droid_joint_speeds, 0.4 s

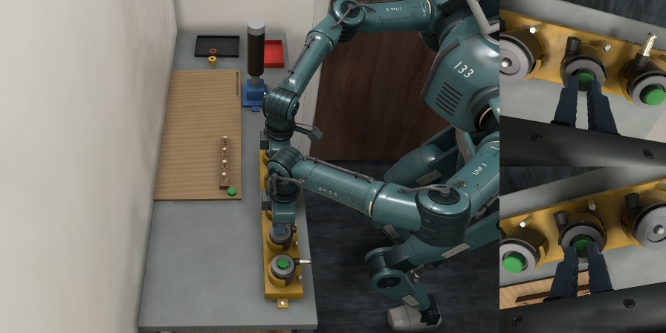R joints 97 -11 -109 53 108 -78 61, 512 95 101, 1 1 -100, 1 100 1, 13. L joints 103 46 -112 88 99 -77 39, 514 271 100, 1 0 -100, 0 100 0, 13. Torso joints 310. Base. Camera 597 917 1049, -1 -66 -75, -100 2 0

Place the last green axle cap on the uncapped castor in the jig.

[0.15, 0.44, 0.21, 0.28, -0.07, 0.05, -0.91, 0.89, 0.09, -0.30, 0.16, -0.21, 0.09, -0.13, -0.30, 0.68, 0.003, 0.000, 0.000, 0.000]
